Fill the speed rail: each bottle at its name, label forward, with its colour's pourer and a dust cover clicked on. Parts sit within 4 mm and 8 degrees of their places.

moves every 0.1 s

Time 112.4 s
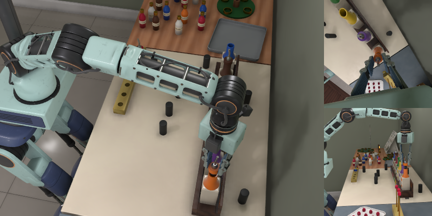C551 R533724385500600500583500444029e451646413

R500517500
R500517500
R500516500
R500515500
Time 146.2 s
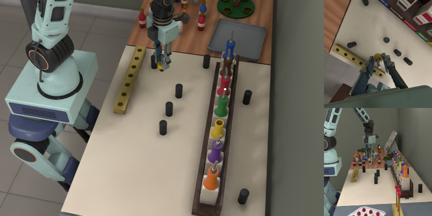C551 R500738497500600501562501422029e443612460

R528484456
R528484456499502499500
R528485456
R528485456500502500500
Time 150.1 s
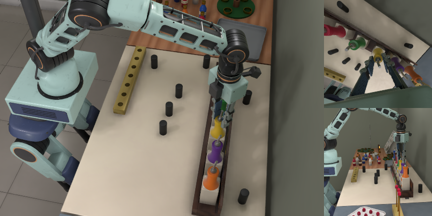C551 R542729429500600500555500417029e459629431

R500498500
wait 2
R500501500
R500503500500500500518
hold
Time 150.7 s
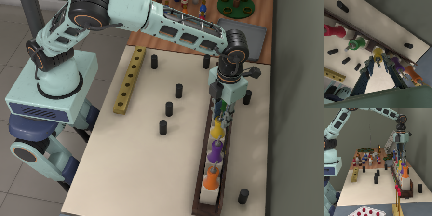C551 R542729429500600500555500417029e460629431

R500500500
hold
hold
hold
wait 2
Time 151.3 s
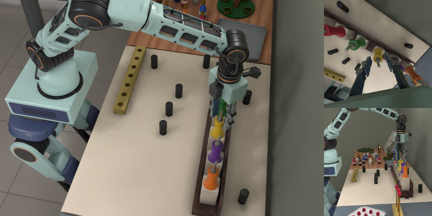C551 R542729429500600500555500417047e460629431

R499494500
R499486500
R500474500
R500464501
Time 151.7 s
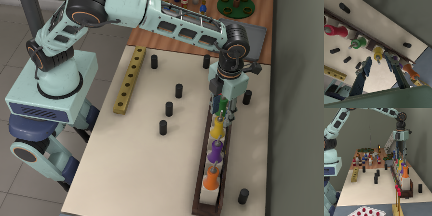C551 R542723429500600500555500417047e458627432

R498455504
R496452508e490490509
R492457517
R488466525
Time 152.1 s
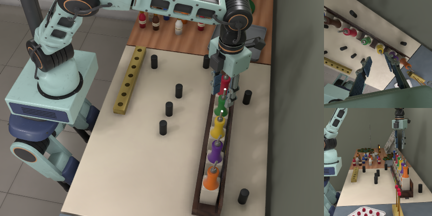C551 R540703433501600500555500417047e453622437

R483480535500500501500
R480493542
R478505545
R477512546
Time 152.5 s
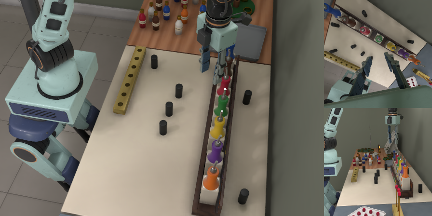C551 R532699450500600500555499417047e445615446

R478517546
R479519544
R479521543
R479523542
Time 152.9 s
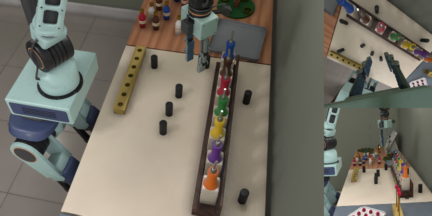C551 R523707469500600499555499417047e440612454

R479524542
R480525542e501499507
R480526542e505500505
R480527541
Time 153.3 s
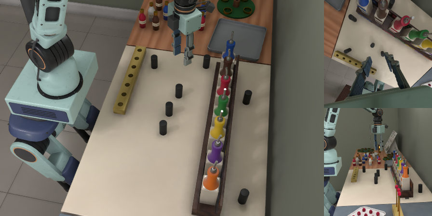C551 R514719488500600500555500417047e440611458

R480526541
R480526541
R480526541
R480527541
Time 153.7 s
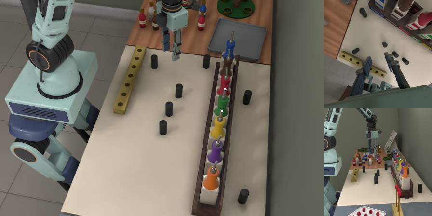C551 R505730505500600499555499417047e446612462

R480528541
R480528540
R480529540
R481530538
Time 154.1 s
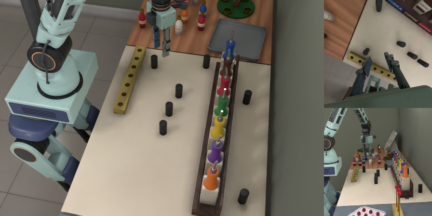C551 R496743523500600499555500417047e456617469

R484530533
R487528526
R492522516e517512513
R497514507e512509506
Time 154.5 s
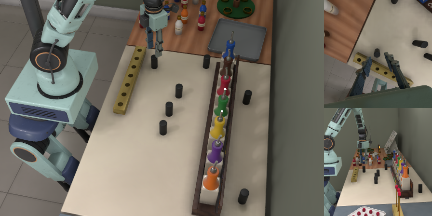C551 R491754535500600499555499417047e465622478

R499507502e505504502
Re501501500
hold
hold
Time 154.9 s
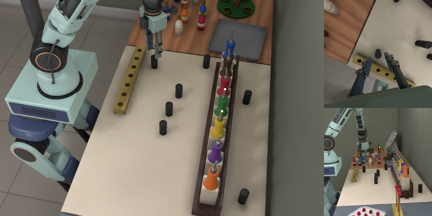C551 R491756535500600500555500417047e466623479

hold
R500504500
R501510500
R500517500
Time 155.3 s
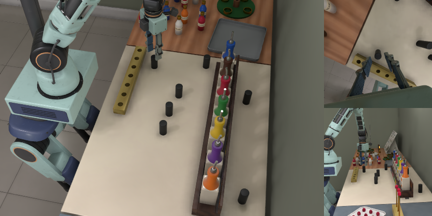C551 R491759535500600500556500417047e467624479

R500521501
R500519500
R500513500500501500460
R500507500500501500460
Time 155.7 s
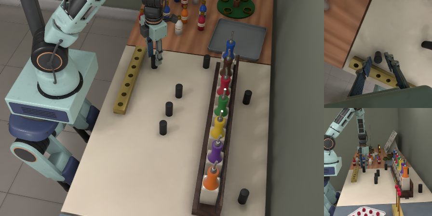C551 R491766535500600500555500416044e471628483

R500504500500500500460
R500501500500500500460
R500500500
hold
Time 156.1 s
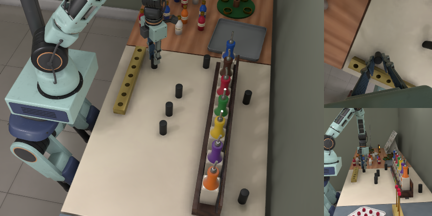C551 R491767535500600500555500416025e472629483

hold
hold
hold
R500494500
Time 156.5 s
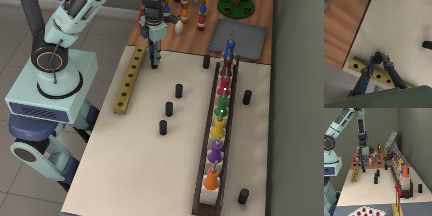C551 R491767535500600500555500416025e472629483

R501486500
R507475498
R515467496
R524461494500501500500
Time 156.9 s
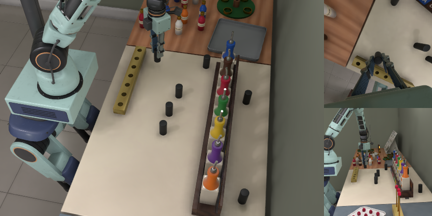C551 R495755534500600500555500416025e467624479

R529458492500503501500
R533458492500504501500
R535460491500504500500
R535462491500504500500
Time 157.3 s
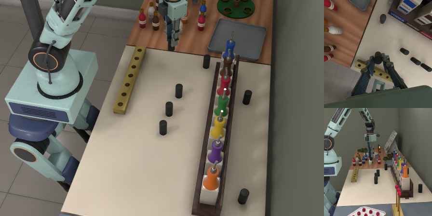C551 R510737530500600500550501413025e463621472

R536461491500505500500e501501491
R536461490499505500500e504503493
R537463490499505500500
R537464490500506500500
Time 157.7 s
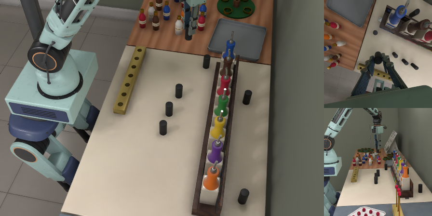C551 R525720526499600500543501410025e464622469

R539463490500506500500
R540464490500505499500
R541467490499505499500
R542472489499505500500
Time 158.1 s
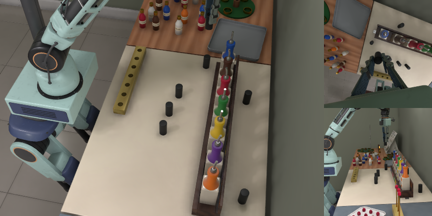C551 R542704522499600500536500407025e470626470

R543479489500504500500
R542490489500503499500
R538500490
R527508494499501499500
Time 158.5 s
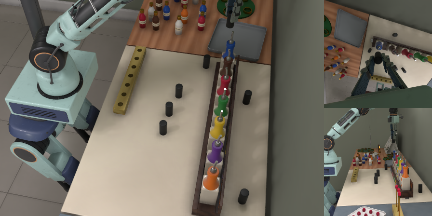C551 R559701517499600501532501405025e481637474

R514510497
R505506499
hold
hold
R500500500
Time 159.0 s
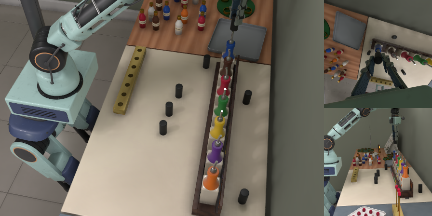C551 R561703517500600500532500405025e484640476

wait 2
R500503500
R499507500
R499513500
R500516500
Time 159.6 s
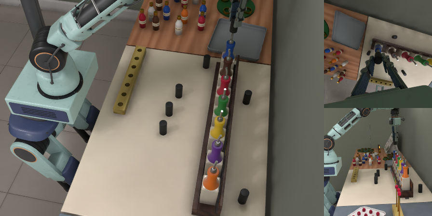C551 R561706517500600500532500405025e484640475

R500519500e503503493
R500519500
R500520500
R500520500
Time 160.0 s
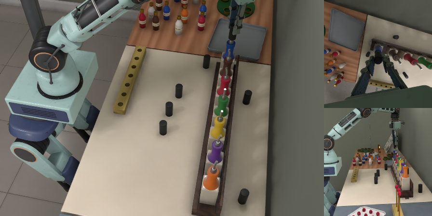C551 R561714517500600500532500405025e485641473

R500520500
R500517500
R500514500
R501517500
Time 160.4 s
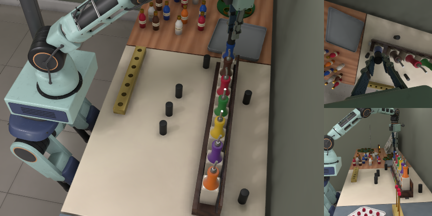C551 R561718517501600500532500405025e485641472

hold
R500517500
hold
hold
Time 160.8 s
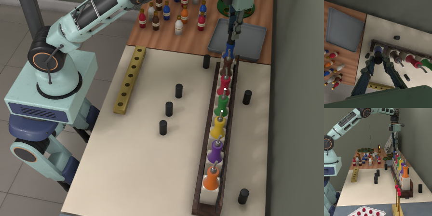C551 R561719517502600500532500405025e485641472

R500510500
R500505500
R500501500
R500497500
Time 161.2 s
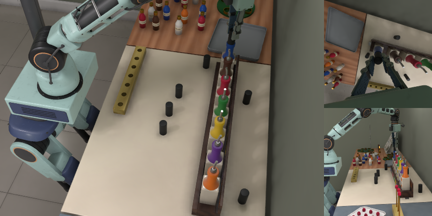C551 R561719517501600500532500405025e485641472

hold
R500497500
hold
hold
hold
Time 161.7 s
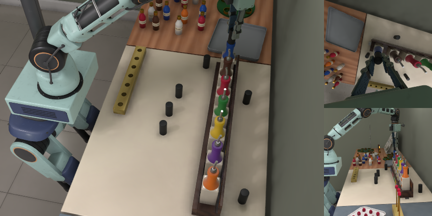C551 R561718517500600500532500405025e485641472

R500501500
R500503500500500500523
R500501500
hold
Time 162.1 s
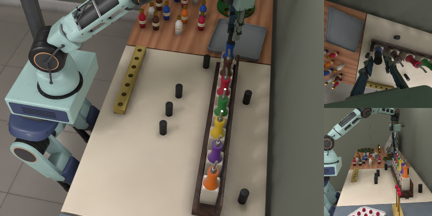C551 R561719517500600500532500405041e485641472

R500499500
hold
hold
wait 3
R500495500
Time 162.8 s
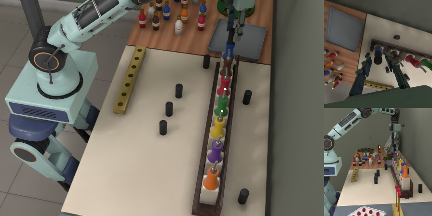C551 R561718517500600500532500405048e485641472

R500489500
R499478501
R498471502500501500500
R493471507500503500500
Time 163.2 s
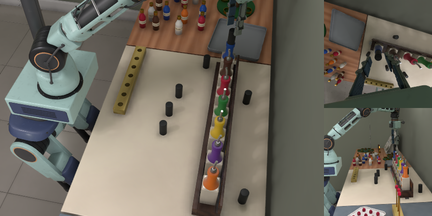C551 R561710517500600500531500405048e484640474

R488479513500505501500
R481493520500507501500
R477506525500509500500
R476518525500511500500
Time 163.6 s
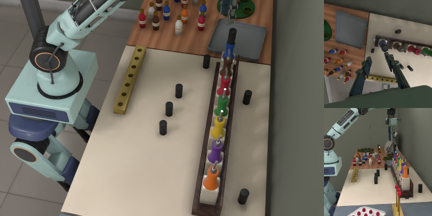C551 R553706525500600500521500402048e480635477

R479530523500513500500e496496503
R484540518500513501500
R489545513500512500500
R492549509500512500500
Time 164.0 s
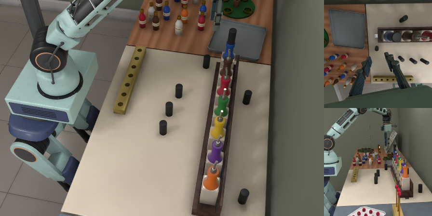C551 R546722533500600499503499400048e479635479

R494550505501512500500
R497549503501511500500
R498548502500510500500
R499545501500508500500
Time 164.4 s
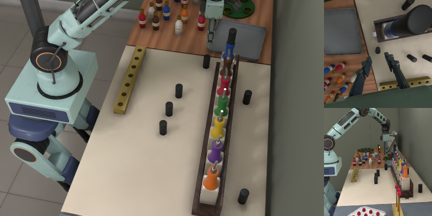C551 R544743535500600500486500401048e483640481

R499537501500506500500e510514502
R499525500
R500516500
hold
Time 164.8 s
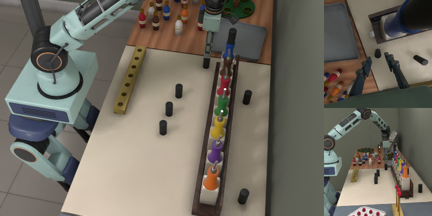C551 R544756535499600499480499402048e487645483

R500501500
hold
hold
R500500500500501500500
hold
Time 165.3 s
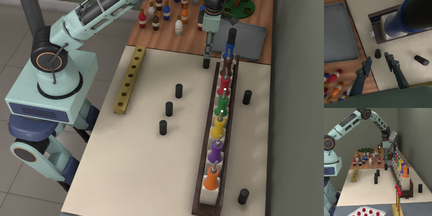C551 R544756535500600500480500402048e487645483

hold
R500504500
R500510500
R500518500
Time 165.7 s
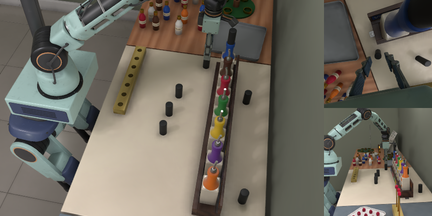C551 R544759535500600500480500402048e487646483

R500523500
R500521500
R500513500501500499460
R500507500501500499460
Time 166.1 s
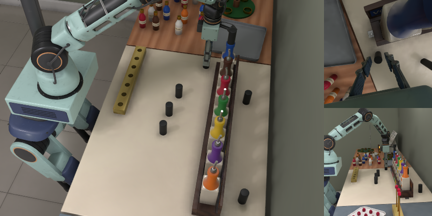C551 R544766535500600500480500402045e490650484

R500503500500500500460
R500501500500500500460
hold
hold
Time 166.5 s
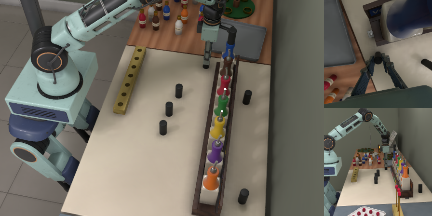C551 R544767535500600500480500402025e490650484

hold
hold
hold
R500495500
R500488500
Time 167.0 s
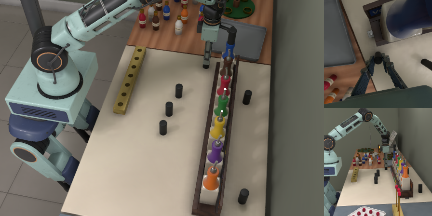C551 R544766535500600500480500402025e489649484

R500477500
R501467499
R502457496
R502452494
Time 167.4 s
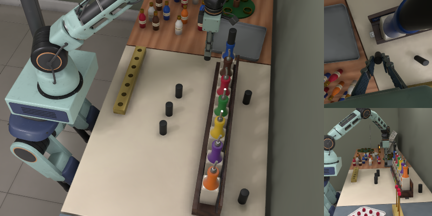C551 R544753534501600501480501402025e485643482

R503450490e488483489
R503451488e489485489
R505451486e489485490
R504452485e489487491
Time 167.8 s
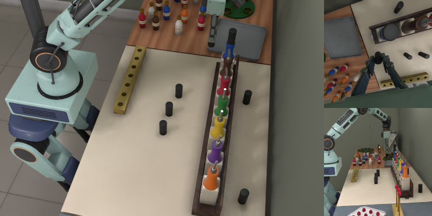C551 R546731529500600501479501402025e479635477

R506454482
R507455480
R507455477
R508457474
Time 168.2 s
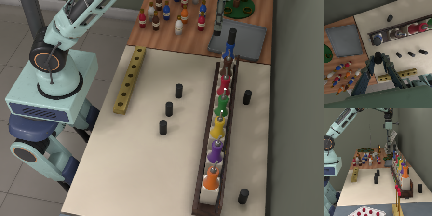C551 R548711521500600501479501402025e475630473

R509462470
R511468466
R512480462
R512493461
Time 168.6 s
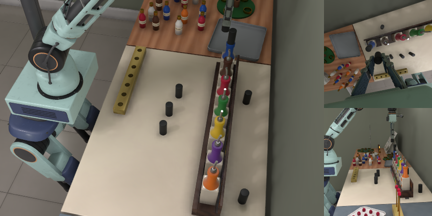C551 R553697506500600501479501402025e473629469

R511506467499499500500
R508514475
R505516485
R502513494
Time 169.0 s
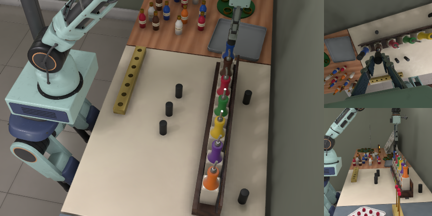C551 R556701495500600500480500402025e474630464

R501507498
R500503500
R500500500
hold
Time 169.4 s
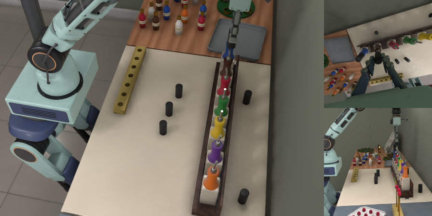C551 R556703494500600500480500402025e474630464

hold
hold
R499503501
R498506502
R499511501
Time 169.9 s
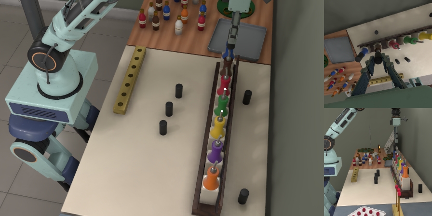C551 R556705495500600500480500402025e474630464

R500516500e503502495
R500519500
R500519500
R500519500
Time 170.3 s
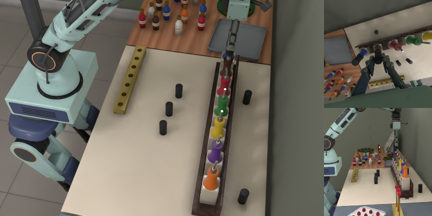C551 R556713495500600500480500402025e475631463

R500520500
R500519500
R499517500
R500513500
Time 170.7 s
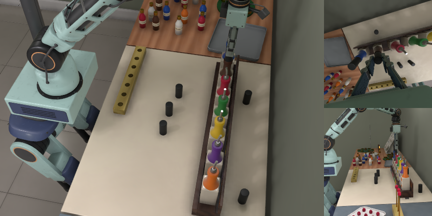C551 R556718495501600500480500402025e476632462

R500515500
hold
hold
R500510500
R500504500
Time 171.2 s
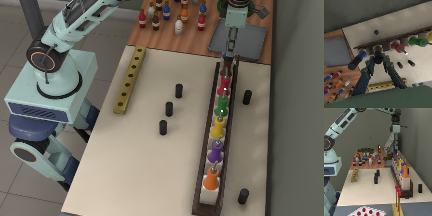C551 R556718495501600500480500402025e476632462

R500500500
R499497500
R499496500
hold
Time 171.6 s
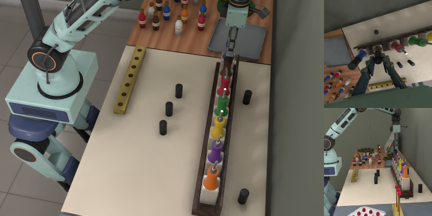C551 R556718495500600500480500402025e476631462

hold
hold
R500501500
R500503500500501501522
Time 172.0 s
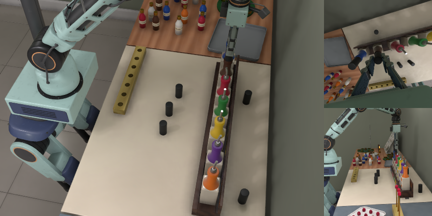C551 R556718495500600500480500402025e476631463

hold
R499499500501500500500
hold
R500499500500500500500
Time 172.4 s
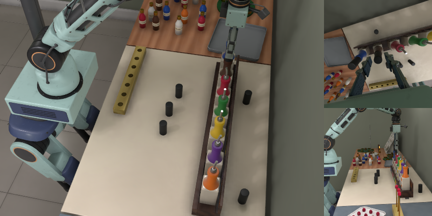C551 R556718495500600500480500402047e476631462

hold
hold
hold
hold
R500495500
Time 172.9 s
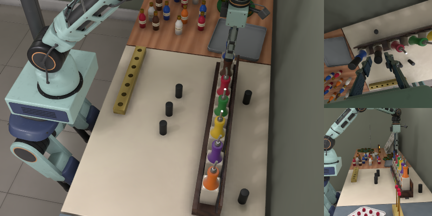C551 R556718495500600500480500402047e476631462

R500488500
R501479500
R502474499500501500500
R507480497500503500500
